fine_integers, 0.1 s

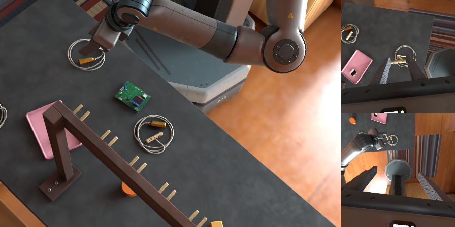R 437 72 575, 0 0 -100, 0 -100 0, 128. L 570 183 124, 25 -37 -90, -84 -55 -1, 49. Camera 927 816 1322, -32 -27 -91, -81 58 11
43655,7228,57473,31395,2,-39,12800,57009,18317,12385,25236,-13730,5967,4905

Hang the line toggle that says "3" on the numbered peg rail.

43671,7190,57474,31404,0,-18,12800,57822,23651,17247,26701,-11363,6524,4416
